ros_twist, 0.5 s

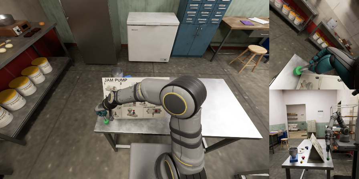R 320 362 940, 0 0 -100, 18 98 0, 4, tips 11 29 104, 18 46 105, 3 47 106. Base. Head 2 50. Camera 17 162 1545, 64 2 -77, 3 -100 0

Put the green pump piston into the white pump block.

twist: {linear: {x: 0.008, y: -0.144, z: 0.131}, angular: {x: 0.00, y: 0.01, z: -0.39}}
gripper: {position: 0.000}
thumb: {thumb_x: 0.000, thumb_y: 0.000, thumb_z: 0.000}
index: {index_x: 0.000, index_y: 0.000, index_z: 0.000}
middle: {middle_x: 0.000, middle_y: 0.000, middle_z: 0.000}
cmd_vel: {linear: {x: 0.000, y: 0.000}, angular: {z: 0.000}}
head: {pan: 0.00, tilt: 0.00}
